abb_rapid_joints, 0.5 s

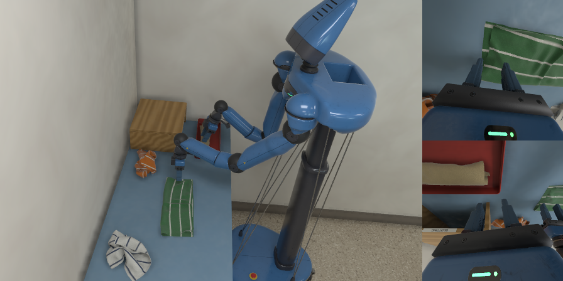R joints 6 -2 130 2 -108 -16, 450 -249 983, 34 0 -94, -17 98 -6, 40. L joints -27 33 64 -5 -99 30, 567 -11 885, 0 11 -99, -7 99 11, 42. Torso joints 728. Base. Camera 471 1508 2245, -3 -81 -59, -100 -3 9
T_ROB_R: MoveAbsJ [6.4,-2.3,130.1,2.1,-108.0,-15.7], vmax, fine, tool0;
T_ROB_R: g_MoveTo 40.0;
T_ROB_L: MoveAbsJ [-27.2,32.9,63.6,-5.4,-99.3,30.2], vmax, fine, tool0;
T_ROB_L: g_MoveTo 42.3;
Set_torso [728.2];
Set_base [0.0,0.0,0.0];

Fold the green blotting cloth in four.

T_ROB_L: MoveAbsJ [-27.8,34.2,59.2,-5.7,-96.9,31.1], vmax, fine, tool0;
